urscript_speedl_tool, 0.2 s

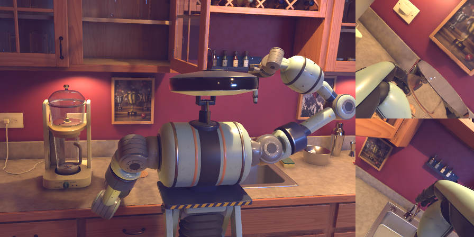R 306 268 1483, -5 96 29, -18 -30 94, 96, tips 15 -12 123, 21 106 124, 4 106 125, -13 107 122. L -174 701 1845, 56 23 80, 82 -1 -57, 69, tips 15 -5 124, 21 -89 126, 4 -89 125, -13 -89 122. Camera 1709, 1 25 97, 100 -4 0

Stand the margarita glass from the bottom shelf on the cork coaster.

speedl(in_tool([0.000, 0.000, 0.000, 0.00, 0.00, 0.00]), a=5) # right
rq_move(0) # right
set_thumb([0.000, 0.000, 0.000]) # right
set_index([0.000, 0.000, 0.000]) # right
set_middle([0.000, 0.000, 0.000]) # right
set_ring([0.000, 0.000, 0.000]) # right
speedl(in_tool([-0.019, 0.001, -0.077, 0.00, 0.00, 0.00]), a=5) # left
rq_move(70) # left
set_thumb([0.000, 0.000, 0.000]) # left
set_index([0.000, 0.000, 0.000]) # left
set_middle([0.000, 0.000, 0.000]) # left
set_ring([0.000, 0.000, 0.000]) # left
